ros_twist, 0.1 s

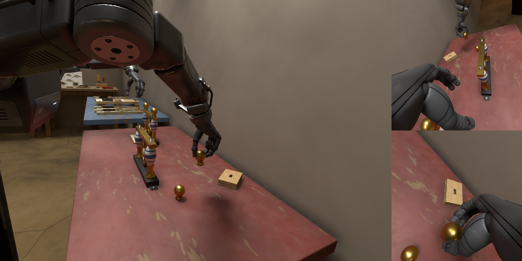R 556 -133 151, -22 -4 -97, 94 26 -23, 28, tips 12 15 105, 19 56 104, 4 56 101, -9 34 55, -18 33 50. L 370 351 277, -22 -20 -95, -66 75 -1, 58, tips 12 -4 104, 20 -74 105, 5 -74 105, -8 -34 56, -18 -33 50. Camera 336 -674 386, 33 91 -27, 94 -32 7

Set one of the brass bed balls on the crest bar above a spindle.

right_twist: {linear: {x: -0.160, y: 0.140, z: 0.105}, angular: {x: 0.11, y: 0.12, z: -0.01}}
right_gripper: {position: 0.014}
right_thumb: {thumb_x: 0.000, thumb_y: 0.000, thumb_z: 0.000}
right_index: {index_x: 0.000, index_y: 0.000, index_z: 0.000}
right_middle: {middle_x: 0.000, middle_y: 0.000, middle_z: 0.000}
right_ring: {ring_x: 0.000, ring_y: 0.000, ring_z: 0.000}
right_little: {little_x: 0.000, little_y: 0.000, little_z: 0.000}
left_twist: {linear: {x: 0.000, y: 0.000, z: 0.000}, angular: {x: 0.00, y: 0.00, z: 0.00}}
left_gripper: {position: 0.058}
left_thumb: {thumb_x: 0.000, thumb_y: 0.000, thumb_z: 0.000}
left_index: {index_x: 0.000, index_y: 0.000, index_z: 0.000}
left_middle: {middle_x: 0.000, middle_y: 0.000, middle_z: 0.000}
left_ring: {ring_x: 0.000, ring_y: 0.000, ring_z: 0.000}
left_little: {little_x: 0.000, little_y: 0.000, little_z: 0.000}
